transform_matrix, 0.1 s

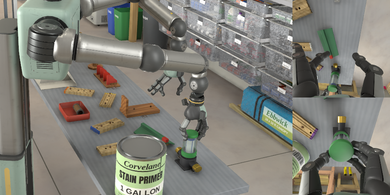R 620 3 1011, 0 0 -100, 86 52 0, 50, tips 0 -33 145, 23 33 145, 0 34 146, -23 18 144. L 543 291 1074, -6 -1 -100, 93 37 -6, 59, tips 0 39 145, 23 -100 132, 0 -37 146, -23 -102 129. Base. Camera 357 -1632 1901, 3 91 -41, 100 -1 6
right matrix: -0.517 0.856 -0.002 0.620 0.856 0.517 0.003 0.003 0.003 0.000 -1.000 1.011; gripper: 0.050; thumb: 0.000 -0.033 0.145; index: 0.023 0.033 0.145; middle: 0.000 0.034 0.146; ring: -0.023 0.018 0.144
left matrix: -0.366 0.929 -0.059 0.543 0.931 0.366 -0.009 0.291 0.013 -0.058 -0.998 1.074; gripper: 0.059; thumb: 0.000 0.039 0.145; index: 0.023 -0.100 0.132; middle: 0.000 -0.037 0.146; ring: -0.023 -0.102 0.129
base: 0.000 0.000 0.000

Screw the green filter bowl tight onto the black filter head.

right matrix: -0.140 0.990 -0.009 0.615 0.990 0.140 -0.003 0.002 -0.002 -0.010 -1.000 1.008; gripper: 0.035; thumb: 0.000 -0.001 0.134; index: 0.023 0.008 0.138; middle: 0.000 0.011 0.141; ring: -0.023 0.017 0.144
left matrix: -0.366 0.929 -0.059 0.544 0.930 0.366 -0.010 0.291 0.013 -0.059 -0.998 1.074; gripper: 0.060; thumb: 0.000 0.040 0.145; index: 0.023 -0.103 0.129; middle: 0.000 -0.038 0.146
